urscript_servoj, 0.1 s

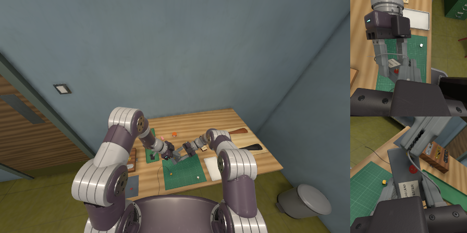R joints 1 56 49 46 -122 -79 -11, 419 -7 157, -36 84 -41, 63 54 56, 49. L joints -9 23 39 104 88 40 -156, 390 -8 225, 6 -66 -75, -99 -13 3, 2. Torso joints 833. Base. Camera 26 1 914, 72 1 -69, 2 -100 0
servoj([0.0107, 0.9757, 0.8583, 0.8044, -2.1259, -1.3843, -0.1931]) # right
rq_move(122) # right
servoj([-0.1549, 0.3962, 0.6830, 1.8167, 1.5412, 0.6996, -2.7211]) # left
rq_move(249) # left
set_torso([0.833])
set_base([0.000, 0.000, 0.0000])

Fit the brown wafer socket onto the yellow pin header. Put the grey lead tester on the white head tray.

servoj([0.0148, 0.9830, 0.8516, 0.7989, -2.1303, -1.3988, -0.1917]) # right
rq_move(149) # right
servoj([-0.1445, 0.3992, 0.6900, 1.8158, 1.5380, 0.6950, -2.7324]) # left
rq_move(255) # left
set_base([0.000, 0.000, 0.0003])
